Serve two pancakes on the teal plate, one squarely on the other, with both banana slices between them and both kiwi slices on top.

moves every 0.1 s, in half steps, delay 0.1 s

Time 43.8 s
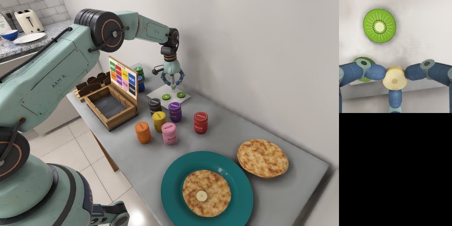C541 R491627448500600500498500600028t500478633i519511633m482510633e448530378

R518452408
R521468400499496501500
R523484398499496501500
R521494397499496501500
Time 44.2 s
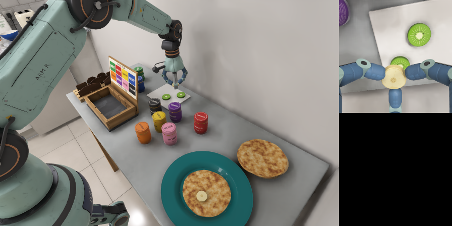C541 R494618430500600501495499600028t500478633i519511633m482510633e448516368

R521498394497496500500
R523498395497496500500
R524500397500496500500
R523500395500496500500
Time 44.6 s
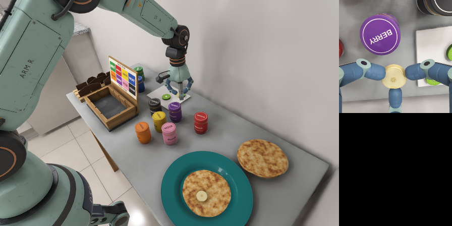C541 R499617407500600500492500600028t500478633i519511633m482510633e450505356

R521500394
R521500397497496500500
R523500395497496500500
R523500395497496500500
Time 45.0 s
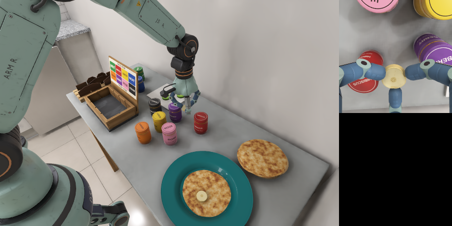C541 R505617382500600500489500599027t500478633i519511633m482510633e451497342

R521500397500496500500
R521498394500496500500
R523500393
R523500395497496500500
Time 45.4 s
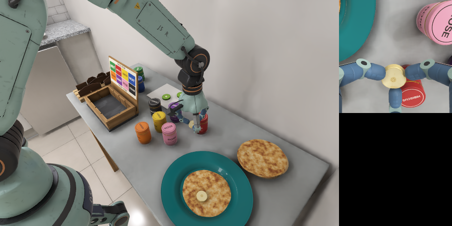C541 R509617359500600501486499599027t500478633i519511633m482510633e452494332

R523504395497496500500
R521508397497496500500
R523516395
R520528404500496500500
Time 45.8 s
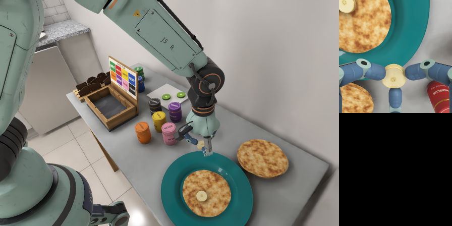C541 R514618336500600500483500599027t500478633i519511633m482510633e455494323

R514552424500494500500
R510574448
R506574477497498500500
R503564494499498499500
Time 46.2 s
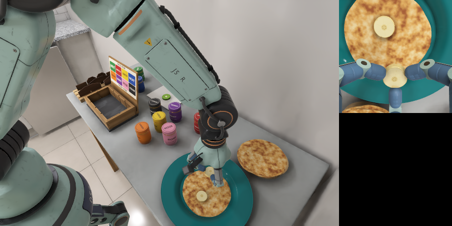C541 R517631321499600501481499598027t500478633i519511633m482510633e464501318

R500546500
R499530501
R499514501
hold
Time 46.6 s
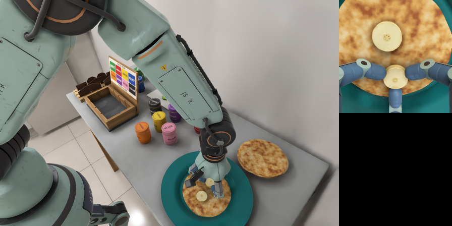C541 R518639321500600500480500598027t500478633i519511633m482510633e468505319

hold
hold
Rt500499499i500500499m500500499
Rt500496500i503501500m496502500
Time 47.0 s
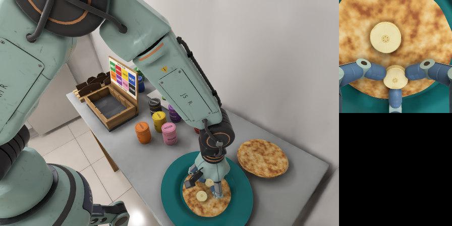C541 R517640321500600500480500598027t500478633i519511633m482510633e468506319

Rt500495500i505503500m494504500
Rt500495500m494504500
Rt500497500
Rt500499500
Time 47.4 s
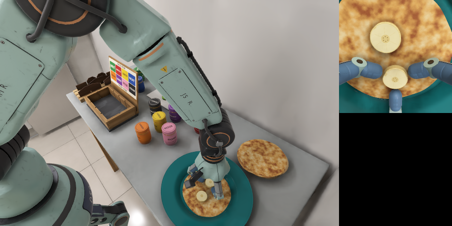C541 R517640321500600500480500598040t500472632i524514633m476514632e468506319

hold
R500498500
R503486500500506500500
R507472501500512500500
R514462506500522500500
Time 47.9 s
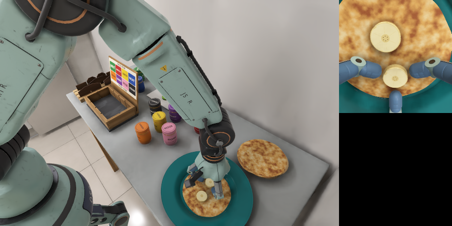C541 R518638321500600500481500598041t500472633i524514633m476514632e467505319

R525458511500528500500
R540464517500532500500
R551472520500534500500
R561480524500536500500
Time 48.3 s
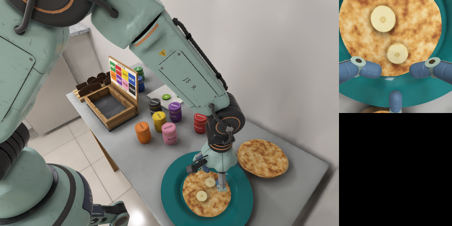C541 R524629324500600500504500600041t500472633i524514633m475514632e466503320

R566486527500534500500
R571492531500534500500
R575498533500534500500
R578502533501534499500
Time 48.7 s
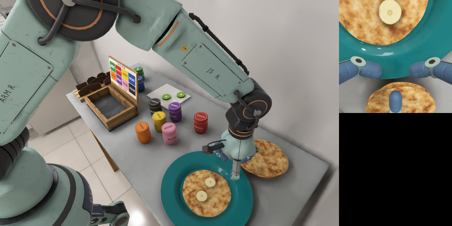C541 R537627329500600500527501596041t500472633i524514633m475514632e470509321

R575504530501534499500
R572506530501534499500
R565510528500532497500
R545518520500528497500
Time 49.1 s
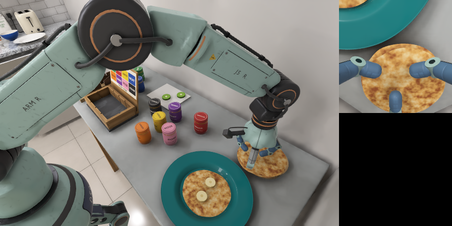C541 R553627336499600500551500586041t500472633i524514633m475514632e479523324

R527524510501522499500
R513526504501512499500
R503522500
R500512500
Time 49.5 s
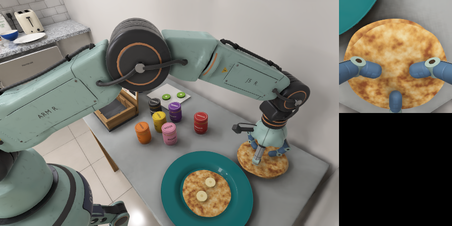C541 R561633339500600500564500577041t500472633i524514633m475514632e483533325

R500504500500500500500
hold
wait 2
R500502500
R500502500500492500500
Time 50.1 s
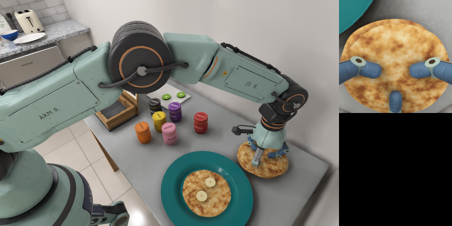C541 R560634339500600500564500577041t500472633i524514633m475514632e483534325

R500502500500478500500
R497502500500468500500
R497502500500464500500i501500500
R499502501500464500500i501499500
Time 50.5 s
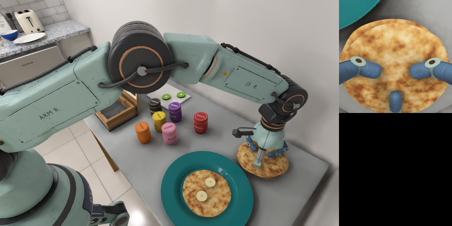C541 R560634339500600500553500585040t500472633i523515633m475514632e483534325

R499502501500464500500
R499502501500464500500
R499502501499466501500
R500502500499466501500i501500500
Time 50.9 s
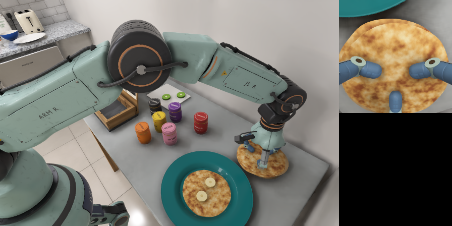C541 R560634340500600500525500597040t500472632i524514632m476514632e483533326

R500502500500464500500
R499502501500464500500i502500500
R499502501500464500500m500500501
R499502501500464500500
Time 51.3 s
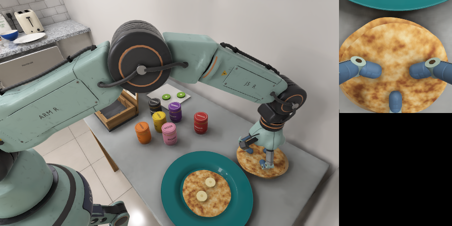C541 R560634340500600500498500600040t500472632i524514632m476514632e483533326

R499500501500466500500i501500501
R499502501500466500500
R499502501500464500500
R500502500500472500500
